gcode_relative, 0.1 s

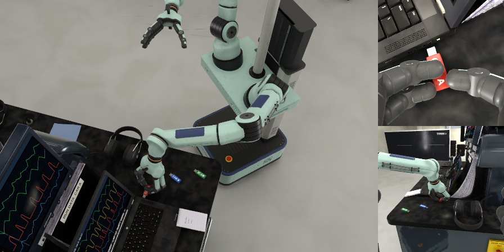R 455 -113 1313, 60 80 -7, 79 -60 -9, 152, tips 0 -92 177, 15 90 178, -15 90 178. L 789 342 1002, 40 22 -89, 40 -91 -4, 7, tips 0 17 160, 15 -6 159, -15 -17 162. Camera 879 942 2546, -23 -44 -87, -88 47 -1

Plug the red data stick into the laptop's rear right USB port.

T2 G91 G1 X0.2 Y0.7 Z-0.3 A0.0 B0.0 C0.0 S0.0
